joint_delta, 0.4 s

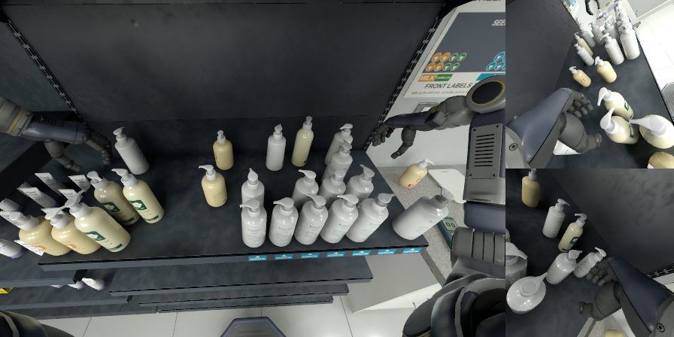R joints 59 68 -34 75 63 -98 -26, 532 -432 222, 0 0 -100, 93 37 0, 48, tips 15 15 124, 21 78 125, 4 79 125, -12 78 122, -28 81 109. L joints 69 89 -65 65 113 -96 -61, 486 400 247, 0 0 -100, -44 90 0, 48, tips 15 -15 124, 21 -79 125, 4 -79 126, -13 -79 121, -28 -81 109. Torso joints 832. Base. Camera 114 -4 594, 69 -4 -72, -5 -100 0

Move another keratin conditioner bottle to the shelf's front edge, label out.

R397564498339610452248499t500500500i500500500m500500500r500499500l500499501 L401475459535450622614500t500500500i500500500m500500500r500500500l500500500 T497 B500500500
